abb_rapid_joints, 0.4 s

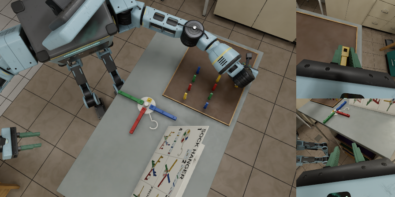R joints 61 64 -5 107 -60 88 -49, 458 -314 171, 11 81 -58, 99 -13 0, 37. L joints 112 50 -91 35 -135 98 111, 502 730 32, -44 65 -62, 82 57 2, 21. Torso joints 342. Base. Camera 846 37 1058, -36 14 -92, 43 90 -4
T_ROB_R: MoveAbsJ [61.3,64.1,-5.3,107.2,-60.3,87.9,-49.0], vmax, fine, tool0;
T_ROB_R: g_MoveTo 37.1;
T_ROB_L: MoveAbsJ [111.9,50.1,-91.1,35.3,-134.9,98.3,111.4], vmax, fine, tool0;
T_ROB_L: g_MoveTo 21.1;
Set_torso [342.1];
Set_base [0.0,0.0,0.0];

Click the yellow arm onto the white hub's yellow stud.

T_ROB_R: MoveAbsJ [61.3,64.2,-5.2,107.2,-60.3,87.9,-49.0], vmax, fine, tool0;
T_ROB_L: MoveAbsJ [116.3,55.7,-91.3,47.7,-136.3,103.3,110.9], vmax, fine, tool0;
T_ROB_L: g_MoveTo 0.3;
Set_base [0.0,0.1,0.0];
